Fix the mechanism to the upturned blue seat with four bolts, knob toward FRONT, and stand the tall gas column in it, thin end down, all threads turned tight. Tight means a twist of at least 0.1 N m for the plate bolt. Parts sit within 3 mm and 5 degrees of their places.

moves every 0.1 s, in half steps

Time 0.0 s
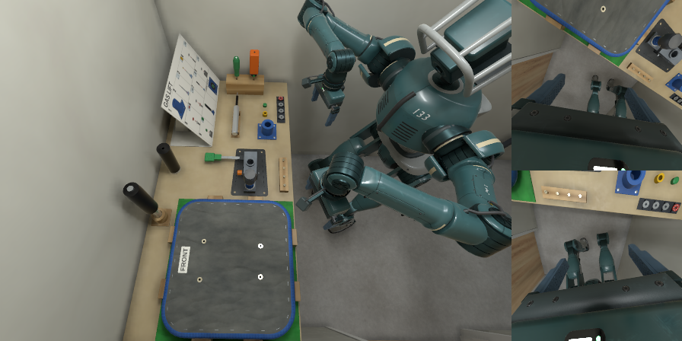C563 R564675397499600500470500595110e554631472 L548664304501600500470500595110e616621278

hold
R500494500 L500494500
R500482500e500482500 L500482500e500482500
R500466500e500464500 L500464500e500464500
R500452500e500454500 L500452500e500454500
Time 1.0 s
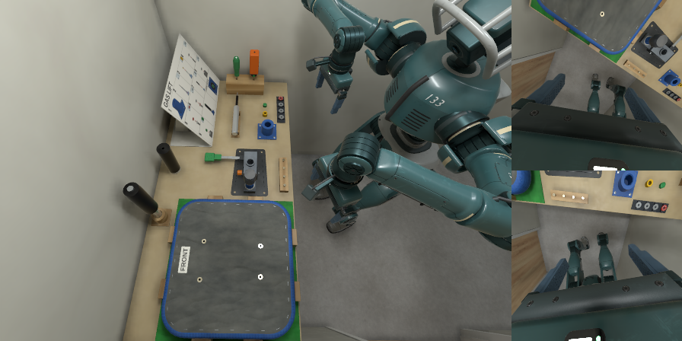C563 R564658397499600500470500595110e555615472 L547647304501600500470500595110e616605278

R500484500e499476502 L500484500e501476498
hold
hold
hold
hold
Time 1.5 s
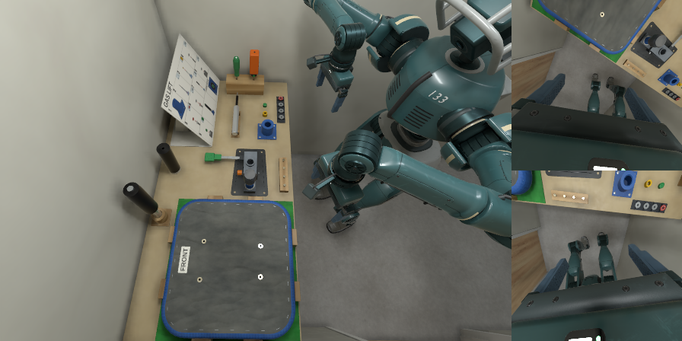C563 R564657397499600500470500595110e555612472 L548646304501600500470500595110e616602278

L484506526516496510500
L465512555534492519500
L444514595560484528500
L432508626583476535500e505560470
L435494638597470531500e508572467
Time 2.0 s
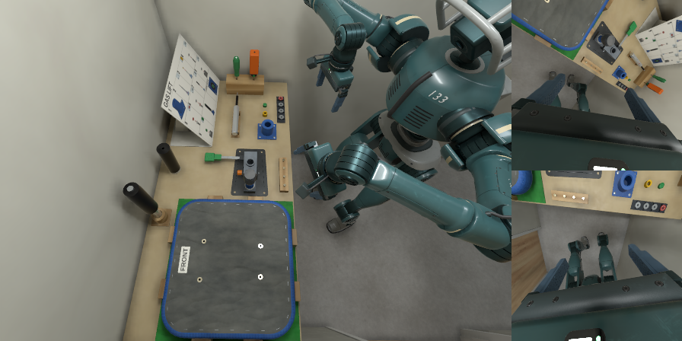C563 R564657397499600500470500595110e555612472 L536648326477587544463450578110e616611274

L445478631604468523500e507578470
L459464617607468511500
L474456606607470503500
L490452590607474492500
L505452572608480484500
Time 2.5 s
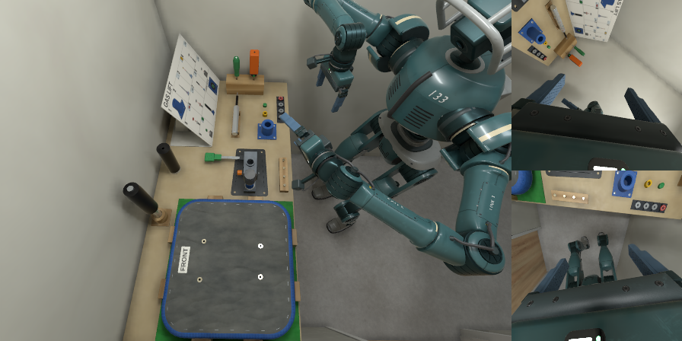C563 R564657397499600500470500595110e555612472 L528638354455519587453412495110e617634268

L524454551604488477500
L540458536600496473500
L557462519591506474500
L571468503585516478500
L590476488581526487500e560648558
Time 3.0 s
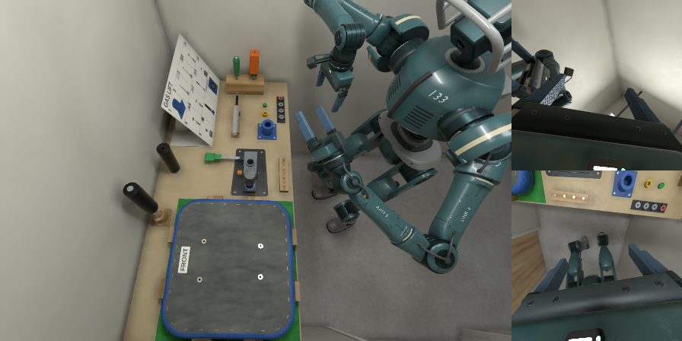C563 R564657397499600500470500595110e555612472 L542628360455458579434456439110e623670274

L606482477580532497500
L629488468580534508500
L649496461581534517500
L660504452580530527500e611598603
L666512448579524535500e610572600
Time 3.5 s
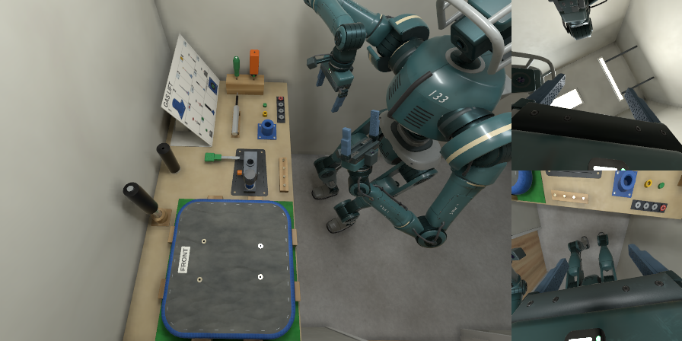C563 R564657397499600500470500595110e555612472 L577627350481411541420490441110e648702296

R500500500 L667520444577516539500e611552598
L664526443573508539500e606532594
L632524453557502531500e582516573
L593518468540498523500e555506548
L549510482522498515500e525504526
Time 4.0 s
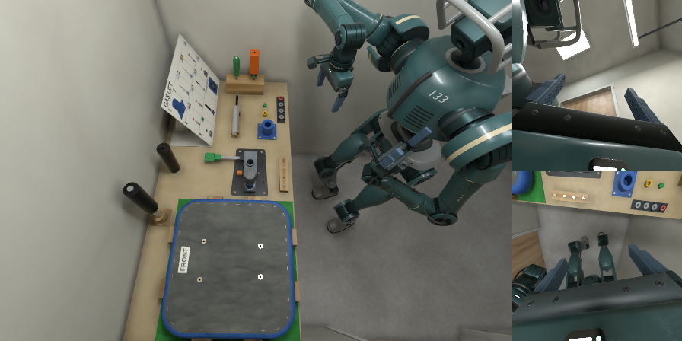C563 R564657397499600500470500595110e555612472 L610633339507400493419499442110e672709316

L520504492
hold
hold
hold
B502502500
B504506500
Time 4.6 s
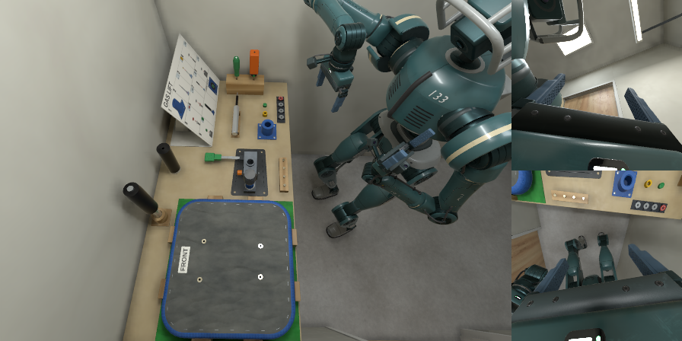C563 R564657397499600500470500595110e554612472 L611633338509401491419498441110e672710317

B508511500
B512516500
B516520500
B518524500
B521528500
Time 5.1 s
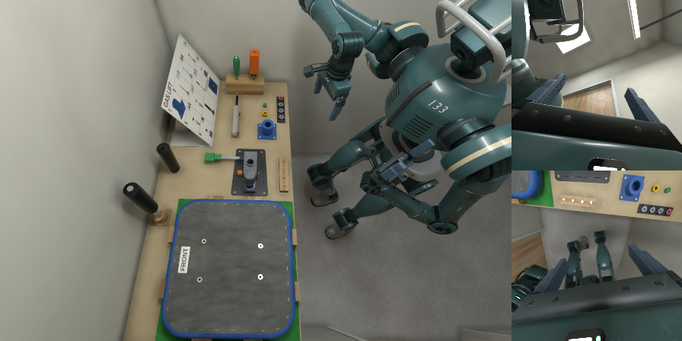C563 R560657387499600500470500595110e551612462 L607633328509401491419498442110e669710306

B523531500
B525534500
B527536500
B529537500
B529538500
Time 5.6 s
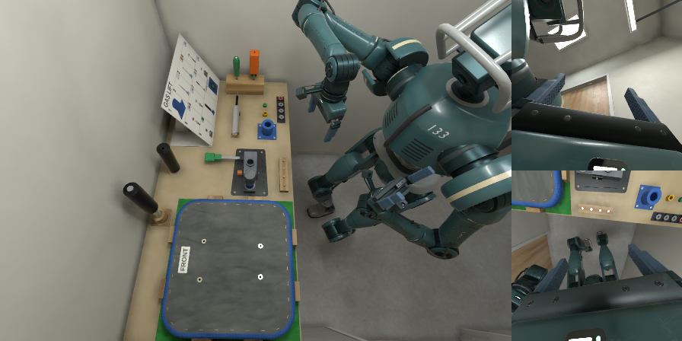C563 R553657366499600500470500595110e543612440 L600633307509401491419498441110e661710285

B529539499
B529539499
B529538500
B528537500
B526535500
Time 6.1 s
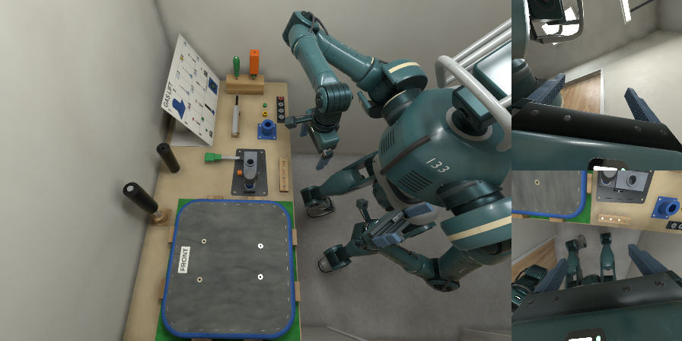C563 R544657342499600500470500595110e535612417 L591633283509401491419498442110e653710261

B524532500
B522529500
B520526500
B517522500
B513517500
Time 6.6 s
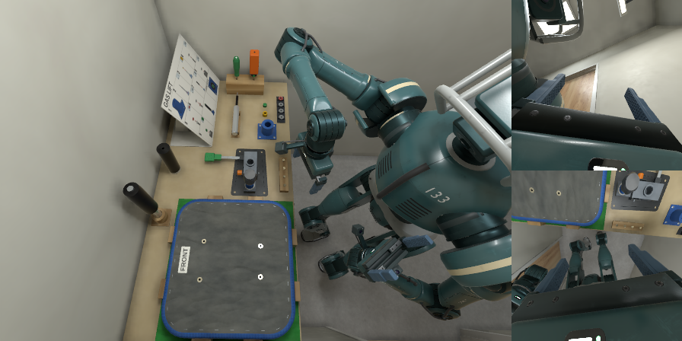C563 R538657324499600500470500595110e529612399 L585633265509401491419498442110e646710244

B510513500
B506509500
hold
hold
hold
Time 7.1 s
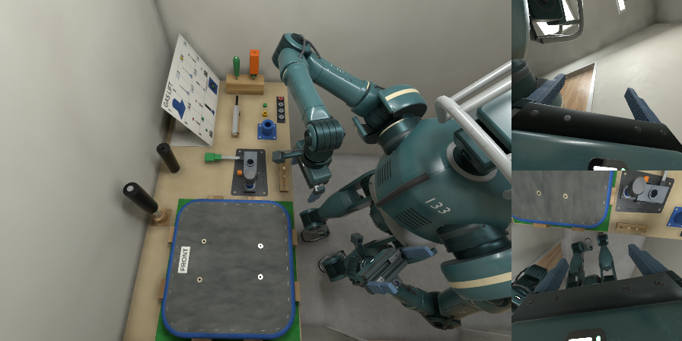C563 R537657320499600500470500595110e527612395 L583633261509401491419498442110e645710239

hold
hold
hold
hold
E493500
E471502
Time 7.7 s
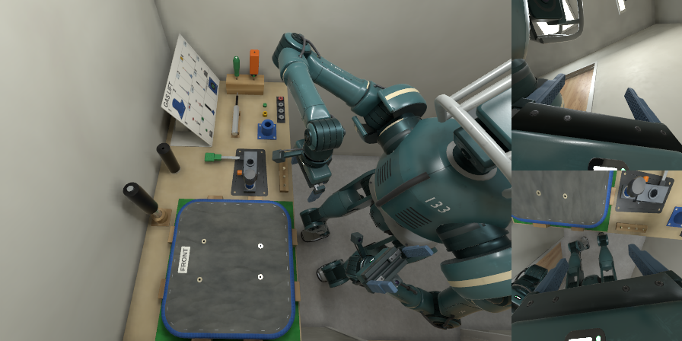C563 R537657320499600500470500595110e527612395 L583633261509401491419498442110e645710239

E439504
E409506
E394507
E400507
E427505
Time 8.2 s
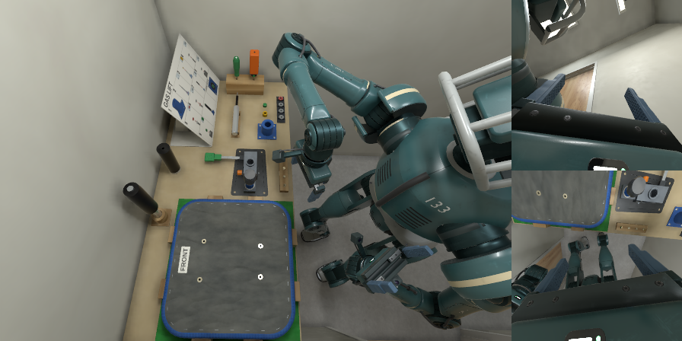C563 R537657320499600500470500595110e527612395 L583633261509401491419498442110e645710239

hold
hold
hold
hold
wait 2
R500500500500502498460
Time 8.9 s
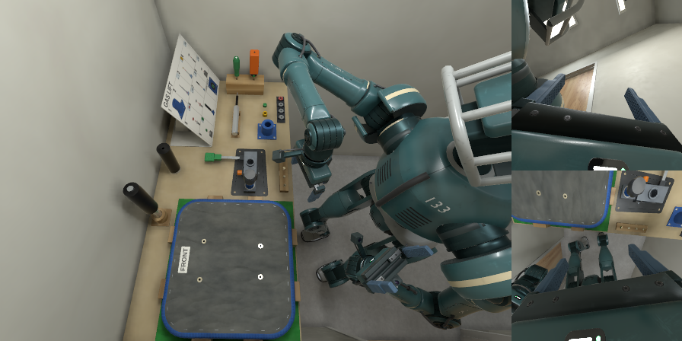C563 R537657320499600500470500595110e527612395 L583633261509401491419498442110e645710239

R503506495493510487460
R508510490484522473460
R510514481471542453460
R508514474461560435460
R501508467459568425460
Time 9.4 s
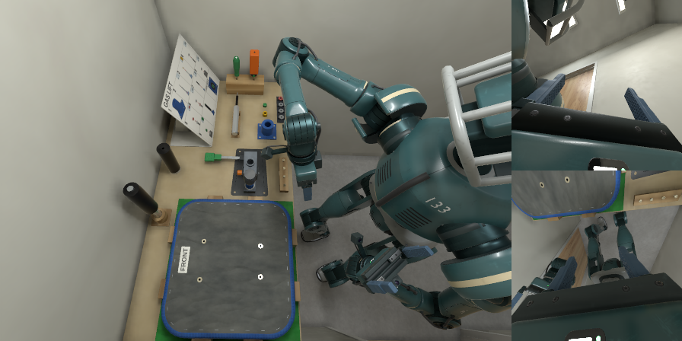C563 R539660316527593477501523597072e529622403 L583633261509401491419498442110e645710239

R490500465461572425460
R479496462465574426461e533554556
R469494462468574427500e536546551 Le500500500
R455494463471576426500e537544547
R445496465475576424500e533540538
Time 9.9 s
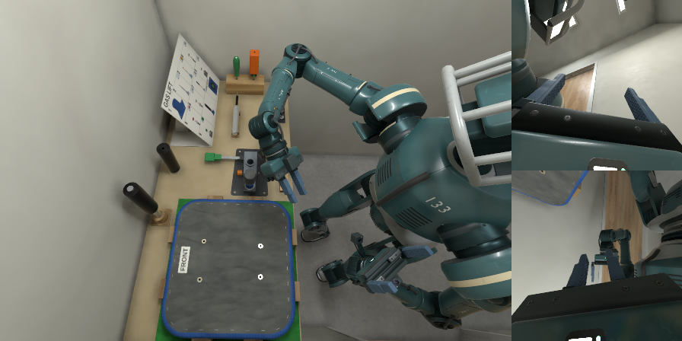C563 R532659307544550426576522561027e537637417 L583633261509401491419498442110e645710239

R437496467477576423500
R432504470481576422500
R427510475483576422500
R420514483485576421500
R420520491486574419500
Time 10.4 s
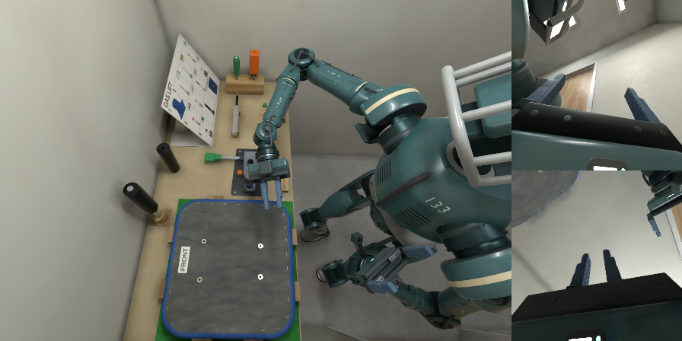C563 R514661300504515401592462498024e543644423 L583633261509401491419498442110e645710239

R420526499488574419500
R421532513490574418500
R423534529491574420500
R425542551495576421500
R431548568499578420500e498476500
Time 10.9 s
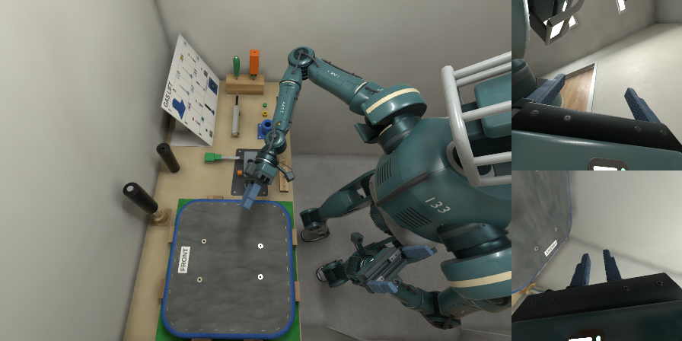C563 R494669305452523415527412461024e543642423 L583633261509401491419498442110e645710239

R443550584503578421500
R456554598507576421500
R473554610513574419500
R492554621518570416500
R512552626519566412500
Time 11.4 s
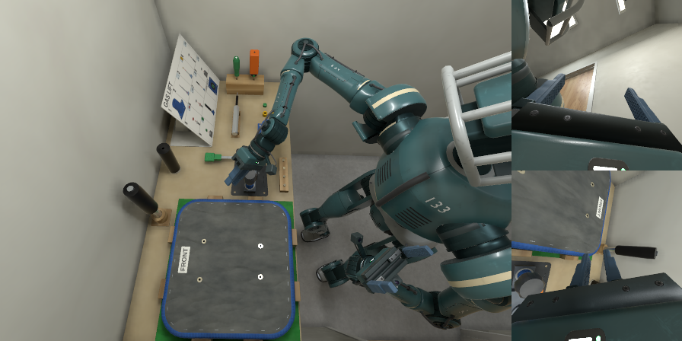C563 R484683332442571460437429467024e544636424 L583633261509401491419498442110e645710239

R528550627517560408500
R547550621515550409500
R557554608510540416500
R540574587510528444500e510508508
R517598570510514473500e505514505
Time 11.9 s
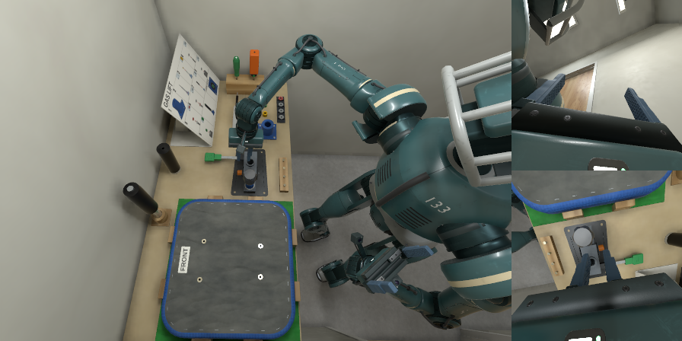C563 R494698361494599486400494498024e547635427 L583633261509401491419498442110e645709239

R503612559512506489500e500518500
R498608554511504495500
R497584542508504498500
R498556527506502499500
R499526513
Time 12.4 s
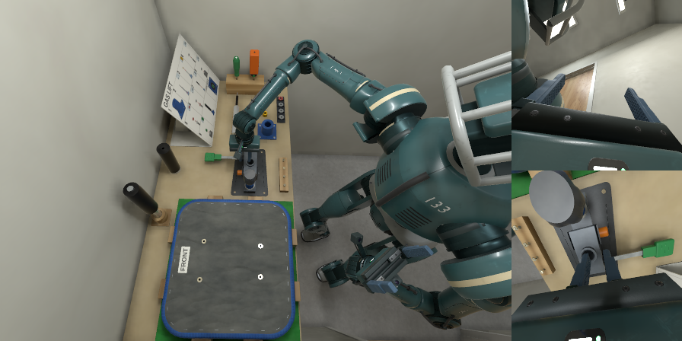C563 R495721373500600494400500502024e546640426 L583633261509401491419498442110e645710239

R499508504
hold
hold
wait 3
R501510504
R503518505
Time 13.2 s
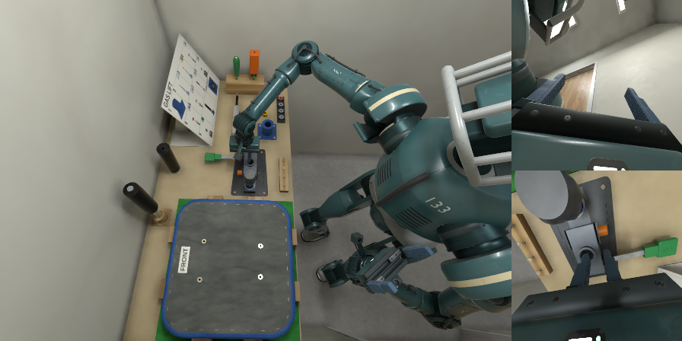C563 R495724375500600495400500502024e546640426 L583633261509401491419498442110e645710239

R506526507
R505528505500498500500
R503532503
R500536502
R500538502
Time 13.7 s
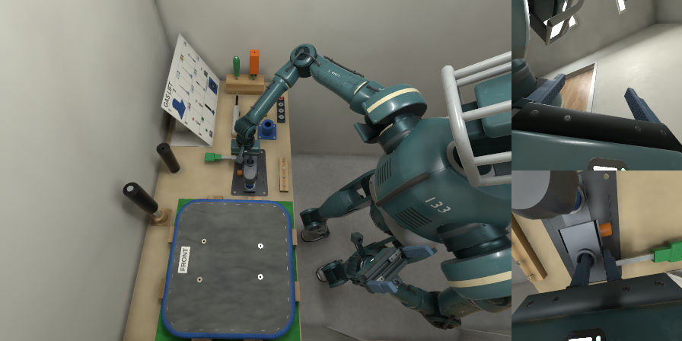C563 R496732375500600494400500501024e545642425 L583633261509401491419498442110e645710239

R500534500
R498522498492500502500
R498508498482502502500
hold
R498498502494500501500
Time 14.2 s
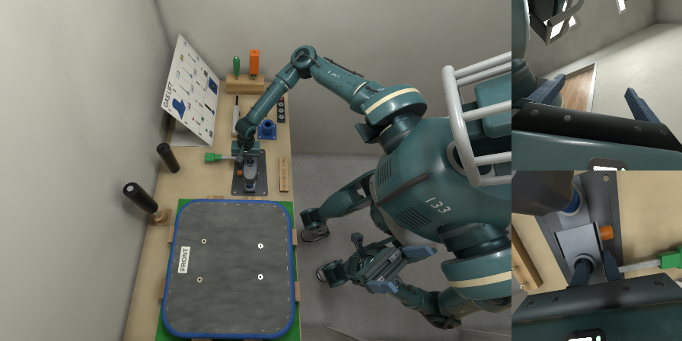C563 R496736375500599486400500501025e546644426 L583633261509401491419498442110e645710239

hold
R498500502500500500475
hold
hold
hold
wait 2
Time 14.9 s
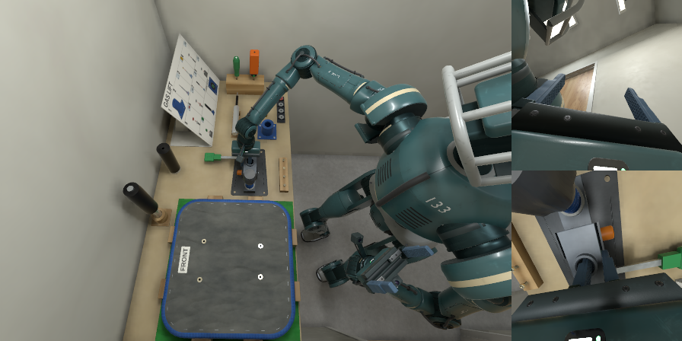C563 R496736375499599486400500501019e547644426 L583633261509401491419498442110e645710239

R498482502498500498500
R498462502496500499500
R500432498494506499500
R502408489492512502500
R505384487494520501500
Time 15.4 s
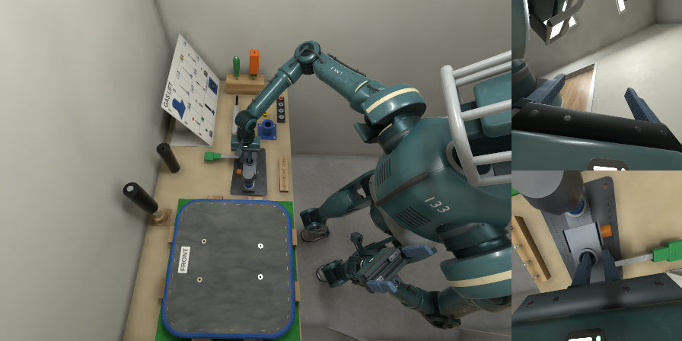C563 R496724375499599483400500505022e550641429 L583633261509401491419498442110e645710239

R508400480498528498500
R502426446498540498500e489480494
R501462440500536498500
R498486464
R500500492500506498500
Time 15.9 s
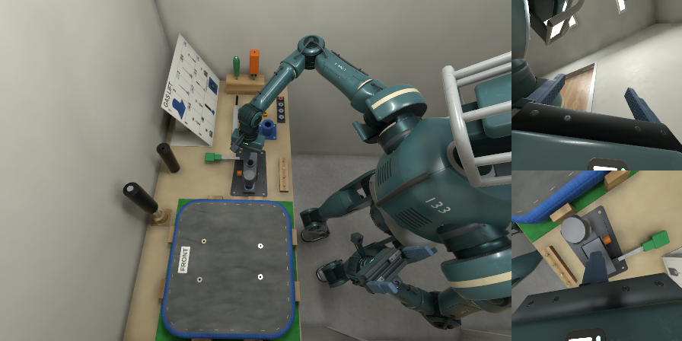C563 R496708365494598484405499530000e550637429 L583633261509401491419498442110e645709239

R500502502
hold
R500500500500498500525
R499500513506488499500
R498502527510476498500
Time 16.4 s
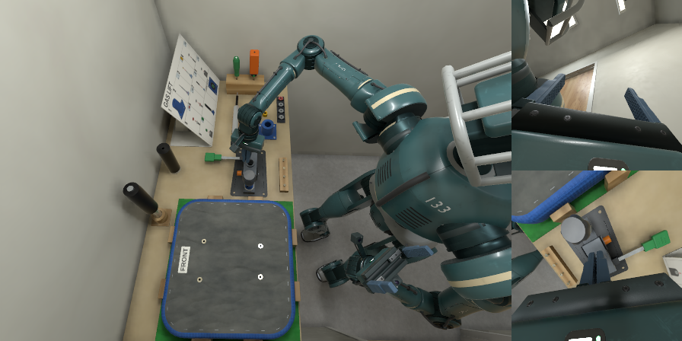C563 R496708366495599485404500528007e549637429 L583633261509401491419498442110e645709239

R496512540516466499500
R498526546518460498500
R500548535512472497500
R498566519506488499500
R499562506
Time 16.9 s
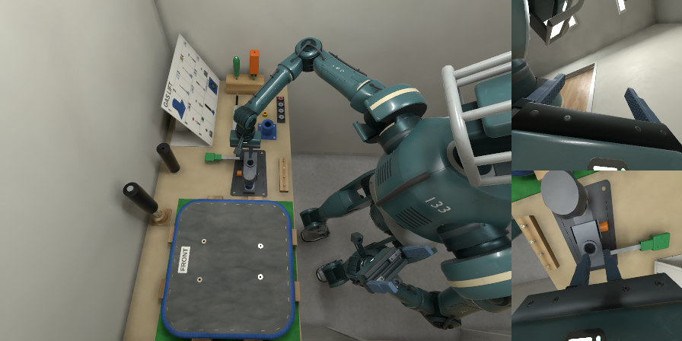C563 R496717375500600495400500504025e548639428 L583633261509401491419498442110e645709239

R500546500
R500524498
hold
hold
hold
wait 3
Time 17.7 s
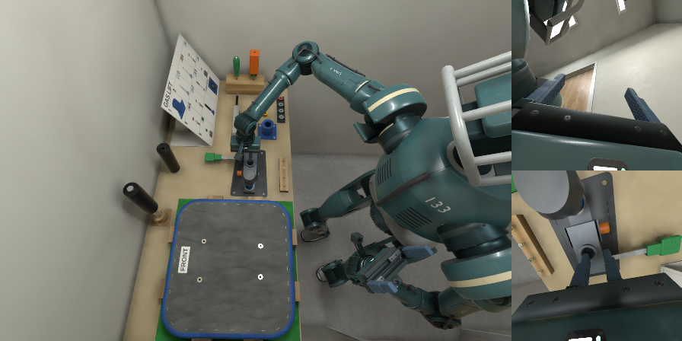C563 R496724375500600495400500504025e547641426 L583633261509401491419498442110e645709239

R500516500
R500532500500498500500
R500540502
R498540500
R500540500e490506490
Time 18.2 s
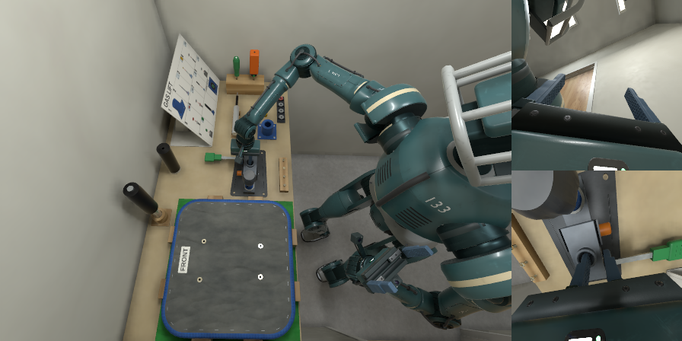C563 R496731375500600495400500503025e545643425 L583633261509401491419498442110e645709239

R500534500498500500500
R498518500490500502500
R500506498484500501500
R498500500486500501500
hold
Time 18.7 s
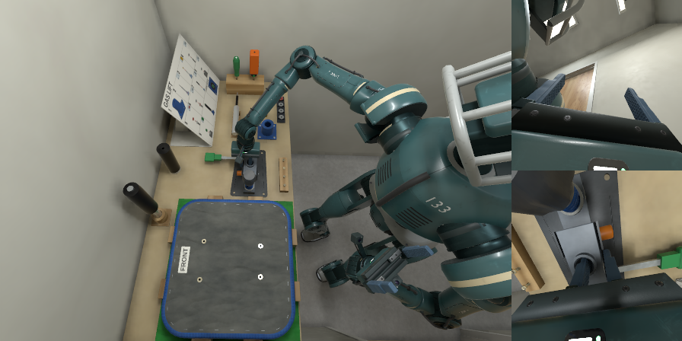C563 R496735374500599486400500503025e546644425 L583633261509401491419498442110e645709239

hold
R498502502500500502475
hold
hold
hold
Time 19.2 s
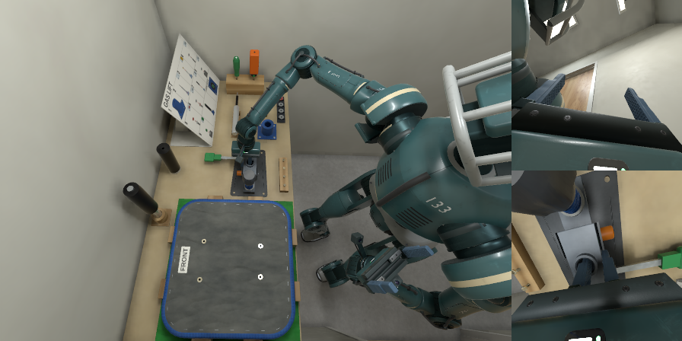C563 R496735374499599486400499503019e546644426 L583633261509401491419498442110e645709239

hold
hold
R498484502498500498500
R498464502496502499500
R500434498494506499500
R500408490492512502500
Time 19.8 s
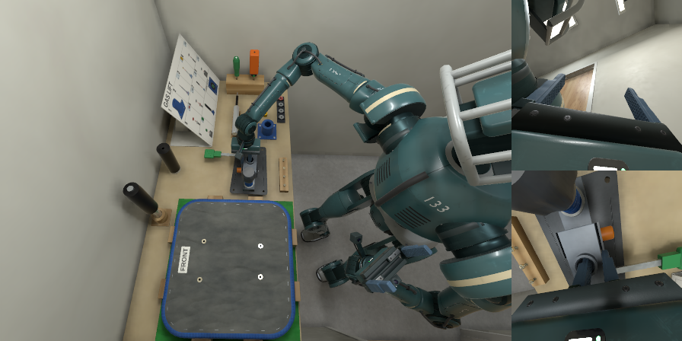C563 R496729375499599485400500505019e548643427 L583633261509401491419498442110e645709239

R505382487494518501500
R507378478496526501500
R502400442496540501500
R496436409496550499500e461490472
R491464385494552499500e438490450
